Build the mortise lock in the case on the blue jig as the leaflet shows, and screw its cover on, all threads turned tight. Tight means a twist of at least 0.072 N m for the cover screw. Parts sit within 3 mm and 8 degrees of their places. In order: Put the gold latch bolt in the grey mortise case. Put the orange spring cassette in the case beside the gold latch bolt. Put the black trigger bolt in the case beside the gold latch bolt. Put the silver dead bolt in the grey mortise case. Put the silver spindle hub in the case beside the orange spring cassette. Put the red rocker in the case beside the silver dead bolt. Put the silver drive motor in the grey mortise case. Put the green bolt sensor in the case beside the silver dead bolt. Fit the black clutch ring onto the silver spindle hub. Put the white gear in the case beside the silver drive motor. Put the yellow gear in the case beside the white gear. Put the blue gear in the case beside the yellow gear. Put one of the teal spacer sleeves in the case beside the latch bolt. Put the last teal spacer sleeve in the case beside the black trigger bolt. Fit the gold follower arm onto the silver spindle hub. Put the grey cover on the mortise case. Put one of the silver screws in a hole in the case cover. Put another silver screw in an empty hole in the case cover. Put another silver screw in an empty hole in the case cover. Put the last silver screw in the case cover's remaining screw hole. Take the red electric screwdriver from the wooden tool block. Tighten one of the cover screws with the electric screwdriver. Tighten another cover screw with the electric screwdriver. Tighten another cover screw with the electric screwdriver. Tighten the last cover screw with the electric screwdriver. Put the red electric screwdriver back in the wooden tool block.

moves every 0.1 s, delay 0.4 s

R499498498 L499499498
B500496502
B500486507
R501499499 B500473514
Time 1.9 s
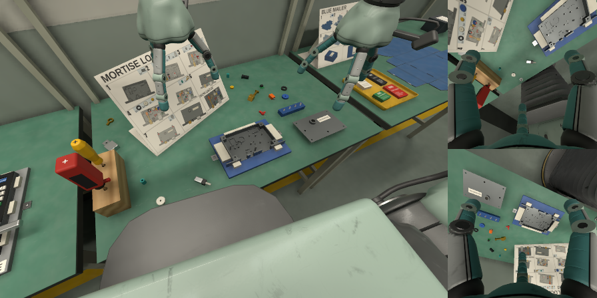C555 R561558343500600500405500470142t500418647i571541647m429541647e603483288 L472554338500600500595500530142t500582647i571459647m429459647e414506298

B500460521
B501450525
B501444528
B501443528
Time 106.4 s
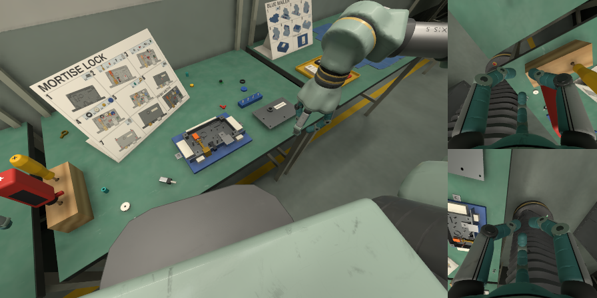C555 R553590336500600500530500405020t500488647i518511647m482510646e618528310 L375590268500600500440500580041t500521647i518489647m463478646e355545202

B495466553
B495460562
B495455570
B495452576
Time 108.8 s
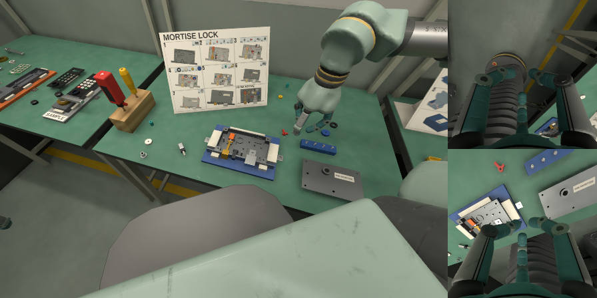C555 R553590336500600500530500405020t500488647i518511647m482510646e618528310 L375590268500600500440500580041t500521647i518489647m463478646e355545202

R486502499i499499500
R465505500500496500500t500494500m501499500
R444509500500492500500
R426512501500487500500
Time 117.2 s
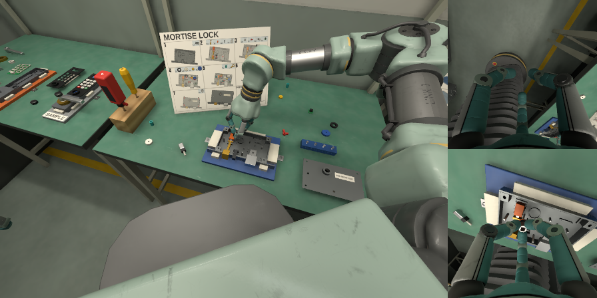C555 R511617353480597490583511446009t500489646i511507647m488507646e587541337 L375590268500600500440500580041t500521647i518489647m463478646e355545202

hold
hold
R501499499
hold
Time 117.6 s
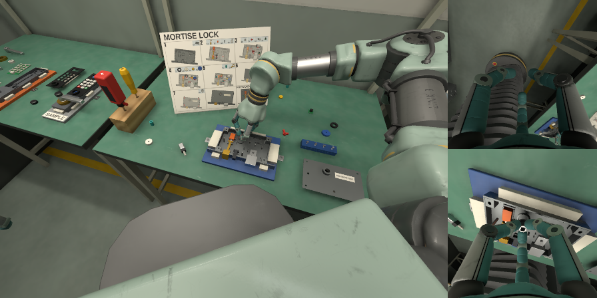C555 R514620353480597489583511445009t500489646i511507647m488507646e589542336 L375590268500600500440500580041t500521647i518489647m463478646e355545202

hold
R500499499
hold
hold
hold
R501499500
hold
hold
R501499499
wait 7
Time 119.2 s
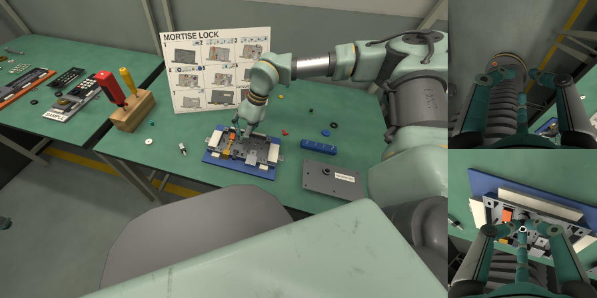C555 R513620353480597489583511445009t500489646i511507647m488507646e589542336 L375590268500600500440500580041t500521647i518489647m463478646e355545202

hold
R500500499501499500500
R500502500502499500500
R499504500503499499500
R500506500
R501505500
R503503500
R502502500502500497500
R500501499505500492500
R497501497507500487500
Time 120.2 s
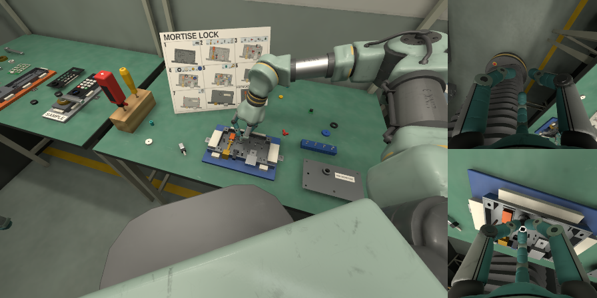C555 R513621354481598492584512446009t500489646i511507647m488507646e588543336 L375590268500600500440500580041t500521647i518489647m463478646e355545202

R496501496509500483500t500507497i489493494m511495494
R496501497509500484500t500506497i491494495m509496495
R497501498
Ri491495495
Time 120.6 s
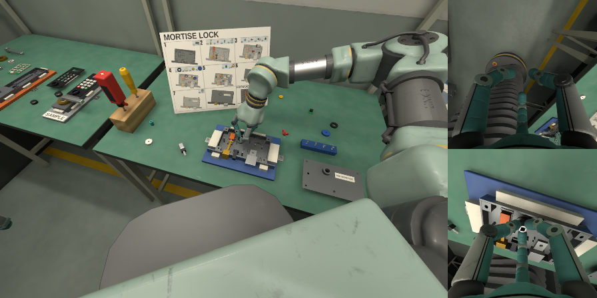C555 R513622354483598493584510447009t500489646i511507647m488507646e587543337 L375590268500600500440500580041t500521647i518489647m463478646e355545202

R500500499
hold
hold
hold
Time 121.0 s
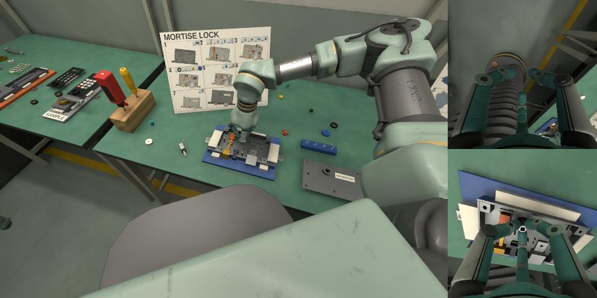C555 R513623353500600502585501447010t500488647i511506647m488507646e578539340 L375590268500600500440500580041t500521647i518489647m463478646e355545202

Rt500505498i493496496m506497497
Rt500502499i497499499m502499499
Rt500499500i501500500m499500500
Rt500498500i502501500m498501500
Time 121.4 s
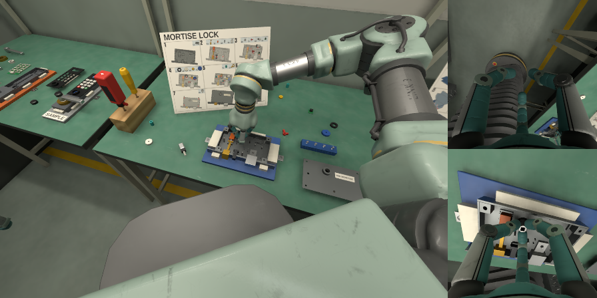C555 R512623353501600503585501447010t500488646i511506647m488507646e577539341 L375590268500600500440500580041t500521647i518489647m463478646e355545202

Rt500497500i503501500m497501500
Rm498501500
R501499499t500497500
Rm501500500
Rm501500500
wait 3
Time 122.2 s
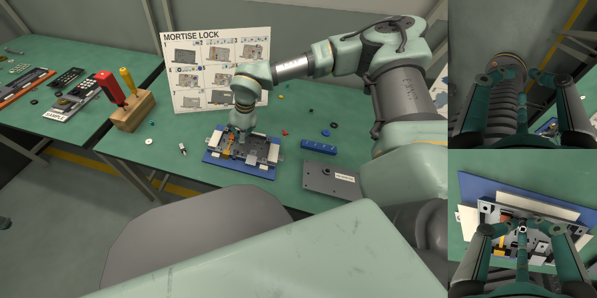C555 R512623353501600503585501447018t500484647i515508647m485509646e577539341 L375590268500600500440500580041t500521647i518489647m463478646e355545202

hold
R501496499
R501493499
R501488499
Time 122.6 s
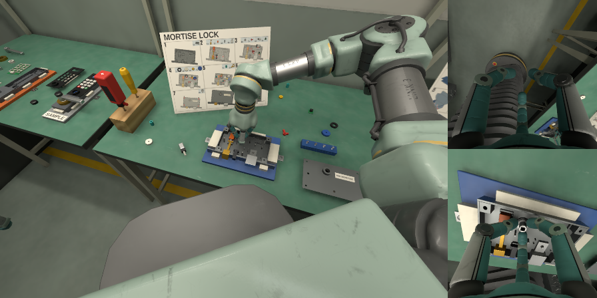C555 R512623353501600503585501447018t500483647i515508647m486509646e577539341 L375590268500600500440500580041t500521647i518489647m463478646e355545202

R501484499
R501481499m499500500
R501481499
R501486499
hold
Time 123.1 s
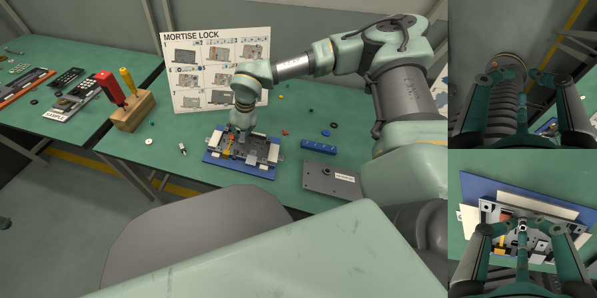C555 R512622353501600503585501447018t500483647i515508647m486509646e577538340 L375590268500600500440500580041t500521647i518489647m463478646e355545202

hold
hold
hold
hold
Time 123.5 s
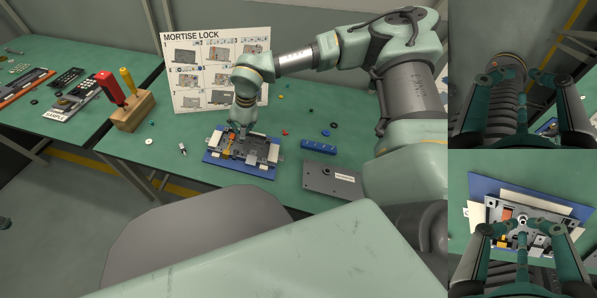C555 R512617353501600503585501447018t500483647i515508647m485509646e578535340 L375590268500600500440500580041t500521647i518489647m463478646e355545202

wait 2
R505494500t500498500i501501499m499501500
R511491502500499500500e507492496
R531488507499495500500t500499500i501501500
R553489513499490500500
R573492518499486500500
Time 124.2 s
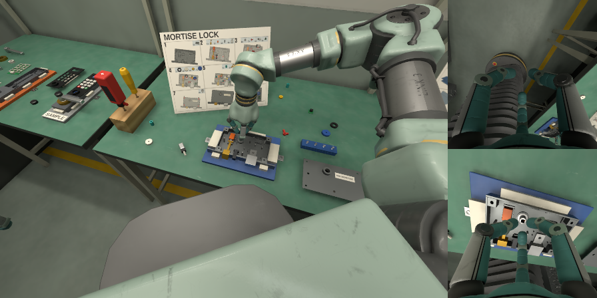C555 R512616353501600503585501447018t500483647i515508647m485509646e578534340 L375590268500600500440500580041t500521647i518489647m463478646e355545202

R585496520499483500500
R589502521498482500500
R587508520498482500500
R572520516498484500500
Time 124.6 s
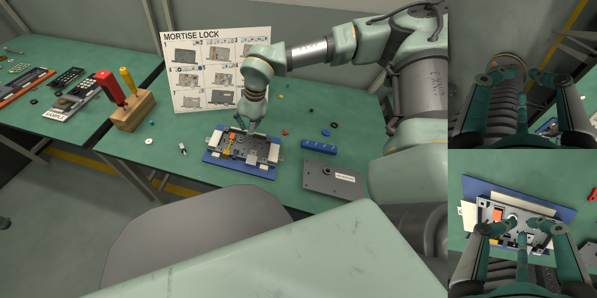C555 R521613356501600502588500452021t500481647i516509647m484510646e583532337 L375590268500600500440500580041t500521647i518489647m463478646e356545202

R553530512499487500500
R532531506
R516524503e504517499
R507514501
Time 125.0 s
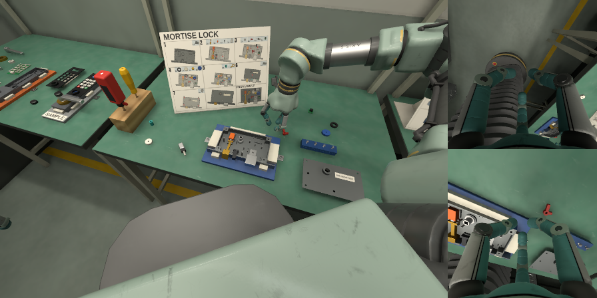C555 R549615363500600500595500470021t500481647i516509647m484510646e604533325 L375590268500600500440500580041t500521647i518489647m463478646e355545202

hold
hold
hold
hold
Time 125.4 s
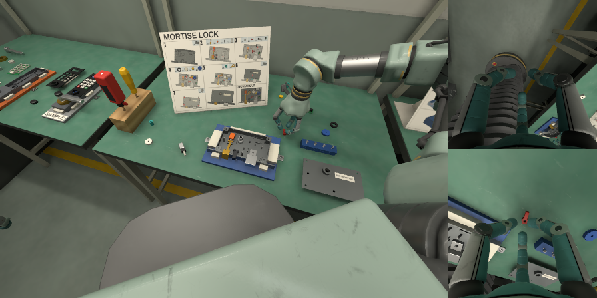C555 R556623365500600499597500477021t500481647i516509647m484510646e607537323 L375590268500600500440500580041t500521647i518489647m463478646e355545202

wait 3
R501499498
R503501498
R505502497
R505504497
R503506498
R501507498
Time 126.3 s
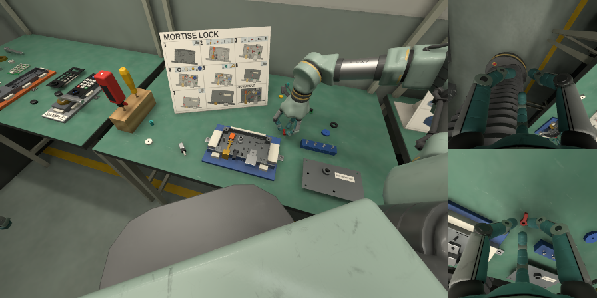C555 R557624365500600500597500477021t500481647i516509647m484510646e608539323 L375590268500600500440500580041t500521647i518489647m463478646e355545202

R500507499
R500507499
R501507500
R501507499
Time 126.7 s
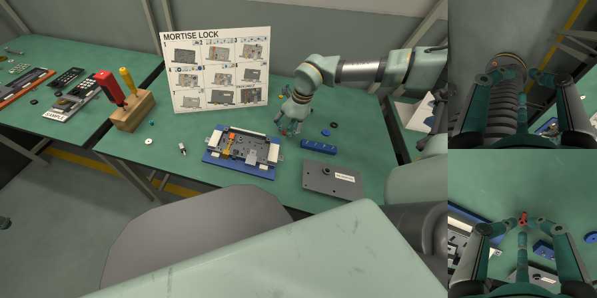C555 R558625364500600500597500477021t500481647i516509647m484510646e608540322 L375590268500600500440500580041t500521647i518489647m463478646e355545202

R501505499
hold
R500499499
hold
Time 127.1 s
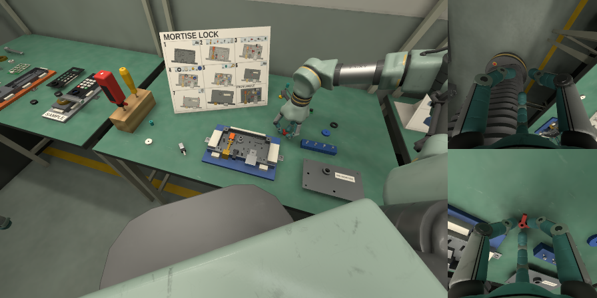C555 R558628364500600500597500477021t500481647i516509647m484510646e608541323 L375590268500600500440500580041t500521647i518489647m463478646e355545202

hold
hold
hold
hold
Rt500502500i498499500m502499500
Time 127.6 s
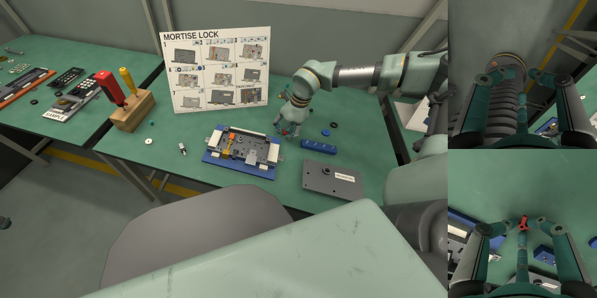C555 R558629364500600500597500477021t500482647i516509647m484510646e608541323 L375590268500600500440500580041t500521647i518489647m463478646e355545202

Rt500505500i496497500m504497500
Ri496497500
Rt500505500i496497500m504497500
Rt500505500i495497500m504498500
R501500499t500501499i499499499m501500499
R501500499t500503498i496498497m504498497
hold
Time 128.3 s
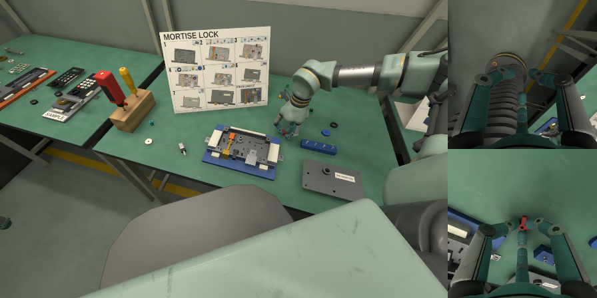C555 R558628364500600500597500477013t500486647i513507647m487507647e608541323 L375590268500600500440500580041t500521647i518489647m463478646e355545202

Ri496498498
Rm503498499
hold
hold
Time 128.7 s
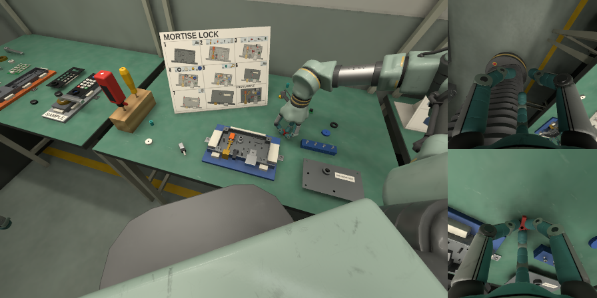C555 R558629364500600500597500477010t500487646i512507646m488507646e608541323 L375590268500600500440500580041t500521647i518489647m463478646e355545202

R501494499
R500487499500502500500
R498475498500512500500
R494465497500525500500
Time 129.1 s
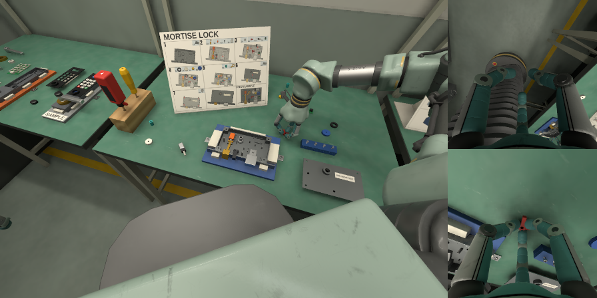C555 R558629364500600500597500477011t500487646i511507646m488507646e608541323 L375590268500600500440500580041t500521647i518489647m463478646e355545202

R486461492500538500500
R477463488500545500500
R468471483500549500500
R461479480500550500500
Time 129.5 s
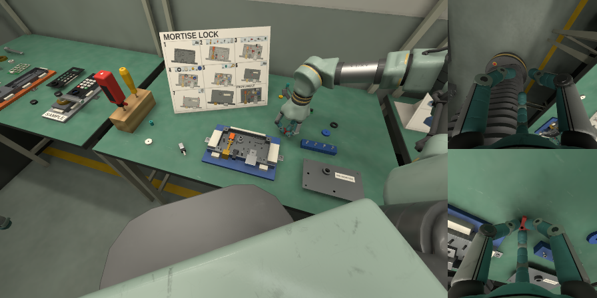C555 R558625364500600500596500472011t500487646i511507646m488507646e608540322 L375590268500600500440500580041t500521647i518489647m463478646e355545202

R458488478500551500500
R456494477500552500500e476500519
R455497476500552500500
R454498476499552501500
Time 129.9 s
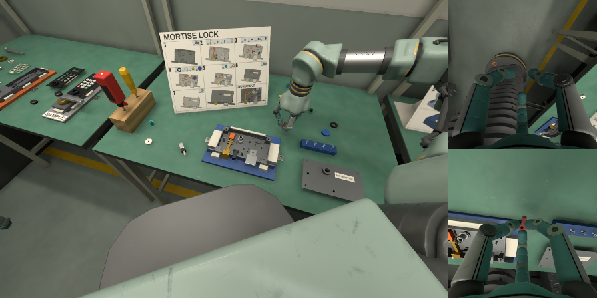C555 R551615361500600500575500434011t500487646i511507646m488507646e608537322 L375590268500600500440500580041t500521647i518489647m463478646e355545202

R455499476500552501500
R455500476500552501500
R455503476500552501500
R457507477500550501500
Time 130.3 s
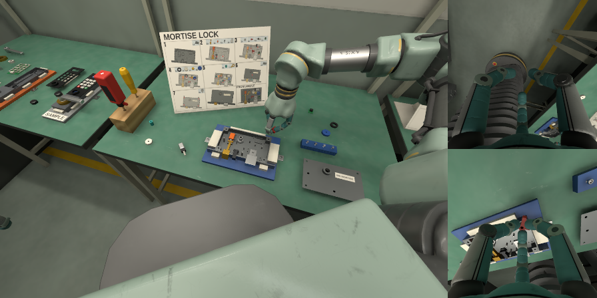C555 R538613354500600500531500405011t500487646i511507646m488507646e602537327 L375590268500600500440500580041t500521647i518489647m463478646e355545202

R463514479499542501500
R471520484499532501500
R482521489499520501500
R491517494
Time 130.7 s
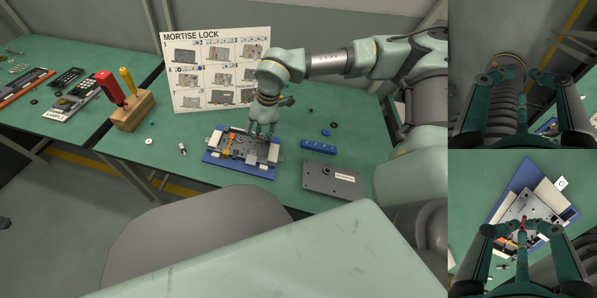C555 R523614347500600500473500404010t500487646i511507646m488507646e591541335 L375590268500600500440500580041t500521647i518489647m463478646e355545202

R497510497
hold
hold
R501500499501500500500
